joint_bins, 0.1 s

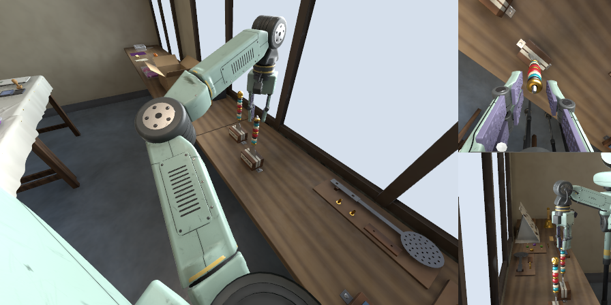R joints -63 108 74 75 75 109 152, 743 214 1025, 0 0 -100, 18 -98 0, 32. Torso joints 601. Base. Camera 228 41 1337, 64 36 -68, 49 -87 0

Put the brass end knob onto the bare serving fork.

129 130 127 126 127 130 128 67 128 128 128 128
